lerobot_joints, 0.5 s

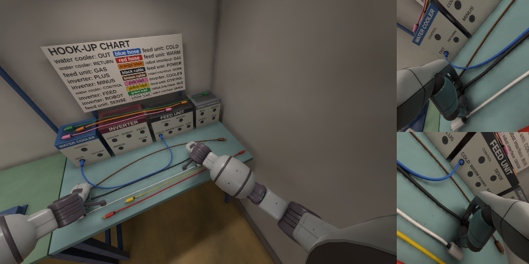R joints 30 25 -40 104 -1 -69 24, 665 -114 2, 17 -26 -95, 95 29 9, 9, tips 24 37 133, 26 78 135, 9 55 93. L joints 31 72 -60 118 6 -69 77, 503 462 2, 0 31 -95, -96 -26 -8, 15, tips 24 -33 133, 26 -83 136, 9 -54 93. Torso joints 552. Base. Camera 130 -17 736, 70 -15 -69, -21 -98 0
{"right_j1.pos": 29.8, "right_j2.pos": 25.4, "right_j3.pos": -40.3, "right_j4.pos": 103.6, "right_j5.pos": -0.6, "right_j6.pos": -69.1, "right_j7.pos": 24.0, "right_grip.pos": 8, "right_thumb_x.pos": 23.5, "right_thumb_y.pos": 36.5, "right_thumb_z.pos": 132.8, "right_index_x.pos": 26.2, "right_index_y.pos": 77.7, "right_index_z.pos": 135.5, "right_middle_x.pos": 8.6, "right_middle_y.pos": 54.7, "right_middle_z.pos": 92.5, "left_j1.pos": 30.6, "left_j2.pos": 71.7, "left_j3.pos": -59.6, "left_j4.pos": 117.5, "left_j5.pos": 5.5, "left_j6.pos": -68.8, "left_j7.pos": 76.8, "left_grip.pos": 13, "left_thumb_x.pos": 23.9, "left_thumb_y.pos": -32.9, "left_thumb_z.pos": 133.2, "left_index_x.pos": 25.8, "left_index_y.pos": -82.8, "left_index_z.pos": 135.6, "left_middle_x.pos": 8.5, "left_middle_y.pos": -54.4, "left_middle_z.pos": 93.0, "t1.pos": 552.1, "forward.pos": 0.0, "left.pos": 0.0, "turn_left.pos": 0.0}

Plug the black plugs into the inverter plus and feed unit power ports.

{"right_j1.pos": 29.7, "right_j2.pos": 25.4, "right_j3.pos": -40.3, "right_j4.pos": 103.5, "right_j5.pos": -0.7, "right_j6.pos": -69.0, "right_j7.pos": 24.0, "right_grip.pos": 0, "right_thumb_x.pos": 25.8, "right_thumb_y.pos": 51.7, "right_thumb_z.pos": 127.1, "right_index_x.pos": 29.0, "right_index_y.pos": 62.1, "right_index_z.pos": 128.2, "right_middle_x.pos": 8.7, "right_middle_y.pos": 54.0, "right_middle_z.pos": 84.7, "left_j1.pos": 30.3, "left_j2.pos": 72.5, "left_j3.pos": -59.4, "left_j4.pos": 117.4, "left_j5.pos": 5.5, "left_j6.pos": -67.9, "left_j7.pos": 77.2, "left_grip.pos": 12, "left_thumb_x.pos": 24.0, "left_thumb_y.pos": -33.1, "left_thumb_z.pos": 133.3, "left_index_x.pos": 25.8, "left_index_y.pos": -81.8, "left_index_z.pos": 135.6, "left_middle_x.pos": 8.5, "left_middle_y.pos": -54.1, "left_middle_z.pos": 93.7, "t1.pos": 551.9, "forward.pos": 0.2, "left.pos": 0.0, "turn_left.pos": 0.0}
